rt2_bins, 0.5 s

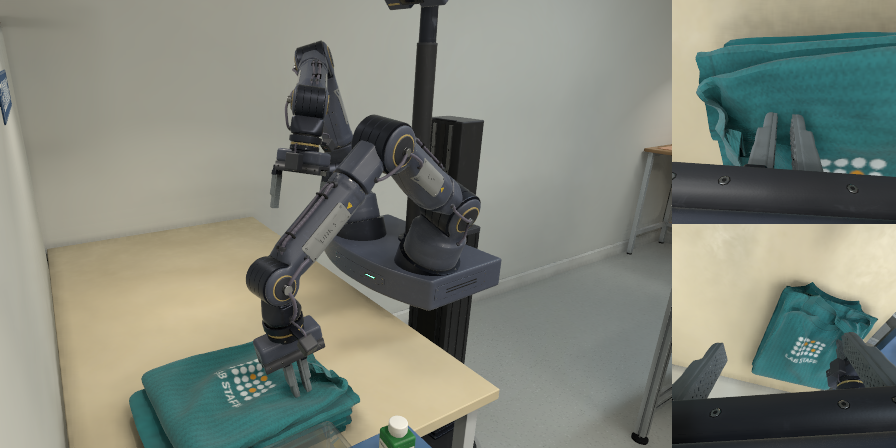R 399 72 328, 22 11 -97, -44 90 0, 110. L 534 307 71, -21 3 -98, 97 -13 -21, 12. Base. Camera 899 935 625, -54 -78 -32, -82 57 1

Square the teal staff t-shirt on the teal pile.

0 127 128 129 129 127 130 0 127 128 126 128 128 128 227 128 128 128
